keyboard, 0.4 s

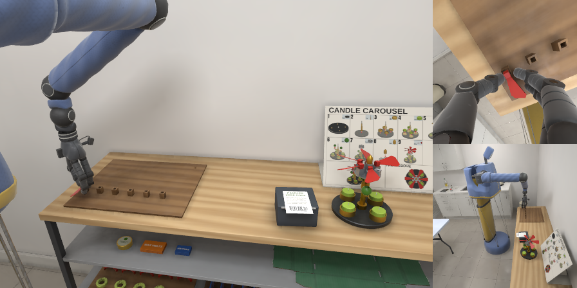R -532 586 998, 0 100 0, 73 0 -68, 30, tips 0 -12 177, 15 27 178, -15 54 178. Base. Camera 638, -2 41 91, 100 5 0

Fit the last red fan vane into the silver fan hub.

> d1 f3 s1 thumb 0 -1 -1 index 0 -1 1
